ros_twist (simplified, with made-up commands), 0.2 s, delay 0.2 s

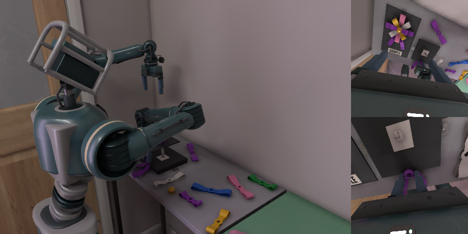R 357 50 49, 0 0 -100, -12 -99 0, 27. L 522 181 316, 0 0 -100, 0 -100 0, 110. Base. Camera -333 -920 689, 63 69 -35, 73 -68 -4

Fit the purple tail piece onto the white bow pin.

right_twist: {linear: {x: 0.062, y: -0.007, z: -0.018}, angular: {x: 0.00, y: 0.00, z: 0.00}}
right_gripper: {position: 0.019}
left_twist: {linear: {x: 0.000, y: 0.000, z: 0.000}, angular: {x: 0.00, y: 0.00, z: 0.00}}
left_gripper: {position: 0.110}
cmd_vel: {linear: {x: 0.000, y: 0.000}, angular: {z: 0.00}}
